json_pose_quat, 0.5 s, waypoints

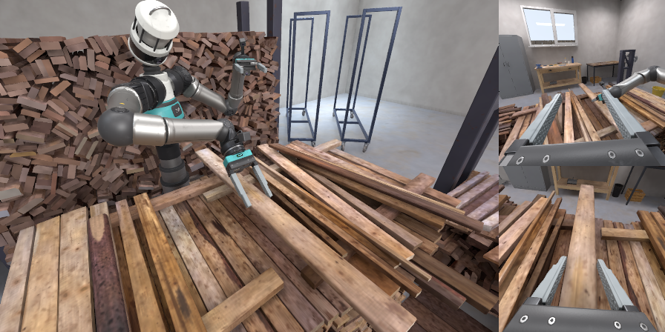R 486 -371 115, 55 -55 -63, -70 -71 0, 59. L 398 50 385, 44 -90 -7, -90 -44 5, 80. Camera 582 -876 510, -20 85 -50, 98 20 -4
{"right": {"position": [0.486, -0.371, 0.115], "rotation": [0.164, 0.835, -0.343, 0.398], "gripper": 0.059}, "left": {"position": [0.398, 0.050, 0.385], "rotation": [0.375, 0.629, -0.373, 0.570], "gripper": 0.080}}

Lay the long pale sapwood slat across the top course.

{"right": {"position": [0.370, -0.498, 0.107], "rotation": [0.169, 0.834, -0.348, 0.394], "gripper": 0.049}, "left": {"position": [0.398, 0.050, 0.386], "rotation": [0.374, 0.629, -0.373, 0.570]}}
